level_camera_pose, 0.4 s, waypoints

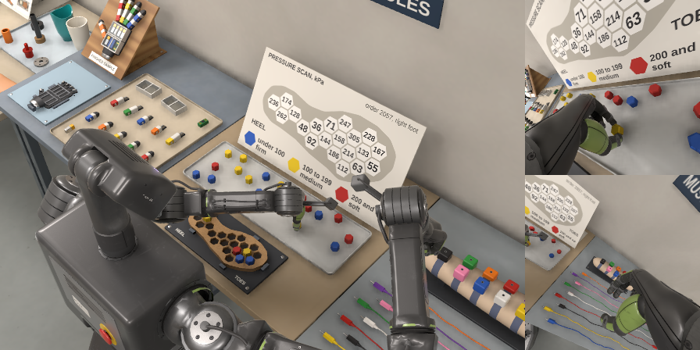R 230 1014 768, -15 98 -11, 70 18 69, 38, tips 15 21 124, 24 73 125, 6 73 125, -10 40 66, -21 39 59. L 37 1347 1144, 0 100 0, -7 0 -100, 7, tips 15 -30 124, 15 -61 126, 6 -43 73, -10 -40 64, -21 -39 58. Base. Camera 1373, -3 71 70, 100 4 0
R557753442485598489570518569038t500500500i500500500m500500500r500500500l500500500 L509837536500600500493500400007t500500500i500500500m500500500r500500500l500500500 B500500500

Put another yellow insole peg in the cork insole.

Ri500501500 L509834536500600500493500400000t500495499i501504499m500500497r499499497l500500498
